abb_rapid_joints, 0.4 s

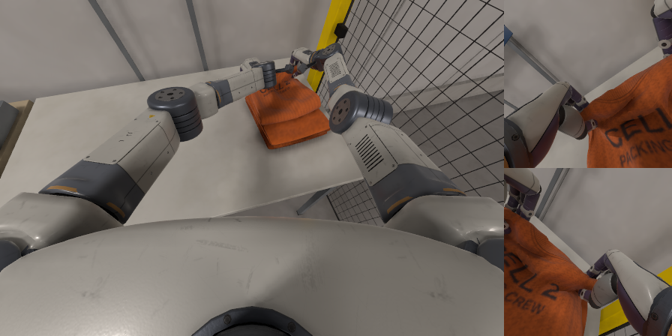R joints 69 2 15 15 37 -40 -62, 855 -178 926, 36 19 -91, 80 44 40, 8, tips 15 24 124, 22 48 125, 6 47 126, -12 47 122, -28 88 110. L joints 74 -6 -89 38 15 -62 87, 797 -2 925, 39 12 -91, -87 -28 -41, 8, tips 15 -26 124, 21 -49 125, 4 -49 127, -13 -47 121, -28 -49 110. Torso joints 717. Base. Head 0 63. Camera 113 0 1408, 45 0 -89, 0 -100 0
T_ROB_R: MoveAbsJ [69.3,2.5,15.5,15.1,37.3,-40.4,-62.3], vmax, fine, tool0;
T_ROB_R: g_MoveTo 8.2;
T_ROB_R: Set_thumb [14.7,24.5,123.8];
T_ROB_R: Set_index [21.8,48.1,125.0];
T_ROB_R: Set_middle [6.3,47.3,125.5];
T_ROB_R: Set_ring [-12.2,46.9,122.0];
T_ROB_R: Set_little [-27.7,87.9,109.6];
T_ROB_L: MoveAbsJ [73.9,-6.2,-89.0,38.3,14.9,-61.5,86.9], vmax, fine, tool0;
T_ROB_L: g_MoveTo 7.7;
T_ROB_L: Set_thumb [15.2,-26.3,124.0];
T_ROB_L: Set_index [21.5,-49.2,125.3];
T_ROB_L: Set_middle [3.5,-48.9,127.0];
T_ROB_L: Set_ring [-12.8,-47.5,121.2];
T_ROB_L: Set_little [-28.0,-49.1,109.5];
Set_torso [717.2];
Set_base [0.0,0.0,0.0];
Set_head [0.1,63.1];

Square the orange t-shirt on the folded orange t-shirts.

T_ROB_R: MoveAbsJ [69.5,2.7,16.5,12.2,38.8,-38.5,-65.6], vmax, fine, tool0;
T_ROB_R: g_MoveTo 0.0;
T_ROB_R: Set_thumb [18.3,58.6,110.9];
T_ROB_R: Set_index [18.0,28.0,114.8];
T_ROB_R: Set_middle [4.9,37.4,119.9];
T_ROB_R: Set_ring [-12.2,46.8,121.9];
T_ROB_R: Set_little [-27.6,88.7,109.7];
T_ROB_L: MoveAbsJ [72.6,-7.3,-89.4,35.8,13.8,-59.8,87.8], vmax, fine, tool0;
T_ROB_L: g_MoveTo 0.0;
T_ROB_L: Set_thumb [19.0,-62.6,109.1];
T_ROB_L: Set_index [18.4,-28.6,114.7];
T_ROB_L: Set_middle [5.2,-36.7,120.0];
T_ROB_L: Set_ring [-12.7,-48.2,121.1];
T_ROB_L: Set_little [-27.9,-49.0,109.5];
Set_base [0.0,0.2,0.0];
Set_head [0.0,62.9];
